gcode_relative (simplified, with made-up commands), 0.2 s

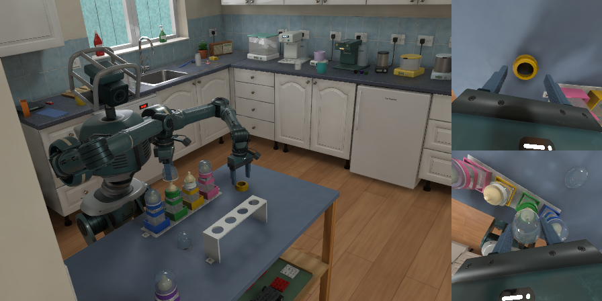R 284 47 197, 0 1 -100, 67 -74 0, 54. L 371 366 53, -2 1 -100, -13 -99 -1, 76. Base. Camera 1288 -745 867, -61 67 -42, 76 65 -6

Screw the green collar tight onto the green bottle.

T1 G91 G1 X-0.2 Y-0.9 Z-21.6 A-0.3 B0.0 C0.0 S50.6
T2 G91 G1 X-0.8 Y2.2 Z-20.7
